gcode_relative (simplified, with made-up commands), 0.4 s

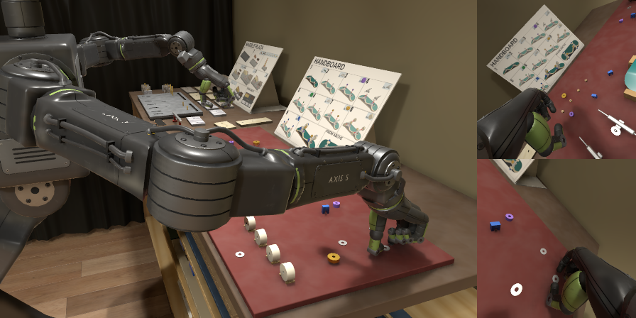R 592 -368 9, -1 0 -100, 95 30 -1, 12, tips 17 28 106, 18 65 108, 7 44 74, -10 40 66, -21 39 60. L 476 305 129, -1 0 -100, -94 34 1, 12, tips 17 -28 106, 17 -67 107, 6 -43 75, -10 -40 66, -21 -39 60. Base. Camera 136 -851 425, 31 88 -36, 94 -34 -1

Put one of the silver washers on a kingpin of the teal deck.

T1 G91 G1 X0.2 Y-0.4 Z-2.6 A0.0 B0.0 C0.0 S3.7
T1 M100 (index) -0.3 -3.4 -0.1
T2 G91 G1 X-0.3 Y0.4 Z0.0 A0.0 B0.0 C0.0 S11.9
